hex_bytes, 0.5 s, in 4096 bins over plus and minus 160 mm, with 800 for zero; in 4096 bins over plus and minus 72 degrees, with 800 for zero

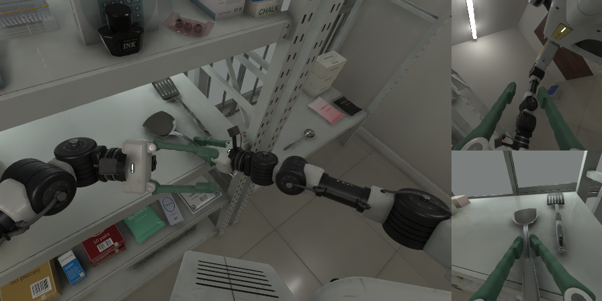R 4 671 535, -77 36 53, 56 -1 83, 13. L 35 425 278, 99 -12 -6, 5 71 -70, 49. Camera 699, 12 78 61, 99 -15 0

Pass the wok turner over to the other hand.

7D17ED81380E8058149DE8008008008008008009A9
